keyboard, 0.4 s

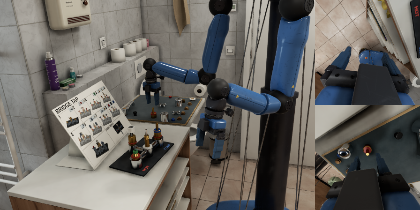R -67 583 1587, 0 100 0, -82 0 57, 49. L 147 533 924, -18 98 -9, -44 0 90, 94. Base. Camera 1564, -2 36 93, 100 7 0

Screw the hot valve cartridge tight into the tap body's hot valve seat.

R> f15 s1
